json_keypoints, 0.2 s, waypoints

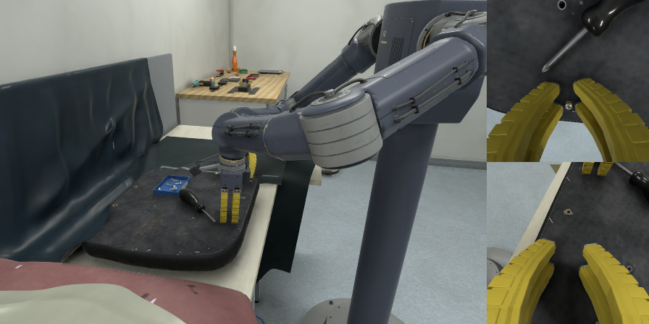R 521 3 95, 1 77 -64, 100 1 2, 30. L 559 205 81, 5 1 -100, 0 -100 -1, 15. Camera 548 957 563, -3 -92 -39, -100 3 1
{"right": {"points": [520.0, -89.4, 171.8, 495.7, 2.7, 94.6, 546.2, 3.2, 95.8]}, "left": {"points": [552.3, 204.3, 201.3, 558.7, 187.7, 81.3, 558.6, 222.6, 81.6]}}

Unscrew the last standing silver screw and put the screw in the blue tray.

{"right": {"points": [520.3, -89.3, 166.2, 495.8, 2.7, 89.0, 545.7, 3.0, 89.8]}, "left": {"points": [551.7, 200.6, 202.3, 549.1, 182.5, 82.5, 565.7, 211.9, 82.4]}}
